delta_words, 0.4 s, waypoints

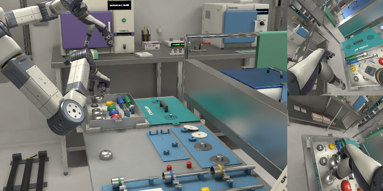R -203 453 1467, 0 100 0, 53 0 85, 27, tips 15 18 124, 15 74 125, 6 45 63, -10 43 56, -22 42 51. L -203 233 1551, 0 100 0, -88 0 -47, 96, tips 15 12 123, 21 -106 124, 4 -106 125, -13 -107 122, -28 -104 102. Base. Camera 526, 0 29 96, 100 1 0

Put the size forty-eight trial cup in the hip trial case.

R left 14 down 35 away 19 tipaway 0 close 15t501512498i501488498m500500500r500500500l501499501 L right 0 tipaway 0
